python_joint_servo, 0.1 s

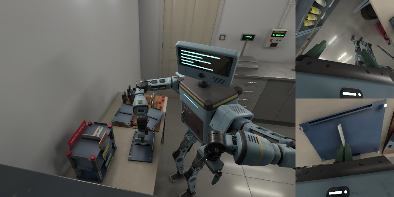R joints 101 24 -108 98 -95 71 104, 442 -87 77, 0 0 -100, -48 -88 0, 3. L joints 24 109 3 131 114 -88 40, 287 392 317, 0 0 -100, 0 -100 0, 110. Torso joints 495. Base. Camera 694 672 1032, -30 -76 -58, -93 37 0
right.servo_j([1.757, 0.417, -1.888, 1.709, -1.656, 1.243, 1.807])
right.gripper.move(0.003)
left.servo_j([0.420, 1.910, 0.053, 2.290, 1.985, -1.537, 0.690])
left.gripper.move(0.110)
torso.move(0.495)
base.move(0.000, 0.000, 0.000)

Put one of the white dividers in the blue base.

right.servo_j([1.750, 0.412, -1.890, 1.703, -1.662, 1.238, 1.807])
right.gripper.move(0.000)
left.servo_j([0.420, 1.909, 0.052, 2.290, 1.985, -1.537, 0.690])
